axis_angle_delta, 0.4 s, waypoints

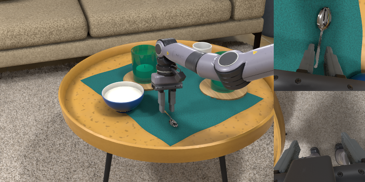R 454 7 570, 0 0 -100, 0 -100 0, 94. L 412 598 446, -21 7 -98, 0 100 7, 24. Camera -607 935 1135, 84 -19 -50, -25 -97 -4

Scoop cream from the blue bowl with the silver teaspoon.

right position: 0.0 0.0 0.0
left position: 0.0 0.0 -1.6
